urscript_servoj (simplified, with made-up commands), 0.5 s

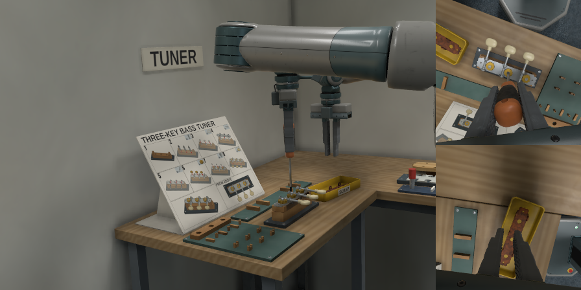R joints 82 73 -89 121 -96 85 -34, 475 -414 127, 0 0 -100, -99 14 0, 18. L joints 97 3 -94 96 96 -85 -67, 518 -112 206, 0 0 -100, -34 94 0, 33. Torso joints 789. Base. Camera 67 1153 475, 47 -86 -19, -88 -46 -6
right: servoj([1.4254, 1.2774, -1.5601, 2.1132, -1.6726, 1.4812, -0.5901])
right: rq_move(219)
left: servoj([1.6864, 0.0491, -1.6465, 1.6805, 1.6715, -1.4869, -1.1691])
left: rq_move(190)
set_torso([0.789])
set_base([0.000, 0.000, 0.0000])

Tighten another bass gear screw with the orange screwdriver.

right: servoj([1.4266, 1.2776, -1.5593, 2.1136, -1.6714, 1.4826, -0.5900])
left: servoj([1.7324, 0.0423, -1.6991, 1.6800, 1.7152, -1.4359, 0.1245])
left: rq_move(209)
set_torso([0.788])
set_base([0.000, 0.000, -0.0002])
